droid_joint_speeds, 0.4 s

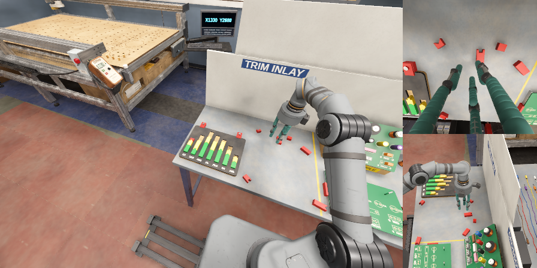R joints 53 -68 53 51 -27 91 121, 623 -1 51, 0 0 -100, 73 -68 0, 40. Torso joints 698. Base. Camera 12 196 674, 60 23 -77, 35 -94 0

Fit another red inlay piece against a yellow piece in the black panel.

[0.05, 0.07, 0.07, -0.05, 0.00, -0.05, 0.35, 0.69, 0.000, 0.000, 0.000, 0.000]
